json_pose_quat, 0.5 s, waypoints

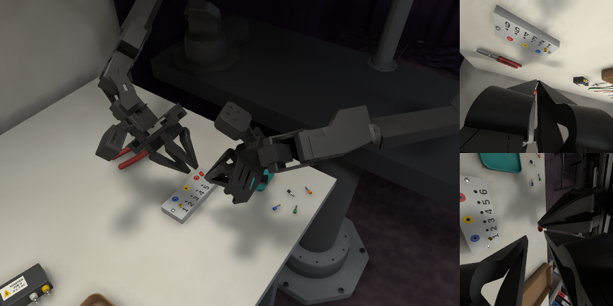R 526 -144 938, -3 74 -67, -19 66 73, 23. L 513 -106 925, 26 -76 -59, 95 30 3, 3. Camera 846 181 1433, -57 -41 -71, -58 82 -1
{"right": {"position": [0.526, -0.144, 0.938], "rotation": [0.023, -0.092, 0.909, 0.405], "gripper": 0.023}, "left": {"position": [0.513, -0.106, 0.925], "rotation": [0.373, 0.534, 0.714, -0.256], "gripper": 0.003}}

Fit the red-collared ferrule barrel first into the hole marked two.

{"right": {"position": [0.522, -0.135, 0.942], "rotation": [0.035, -0.104, 0.921, 0.373]}, "left": {"position": [0.512, -0.105, 0.924], "rotation": [0.369, 0.534, 0.716, -0.256], "gripper": 0.000}}
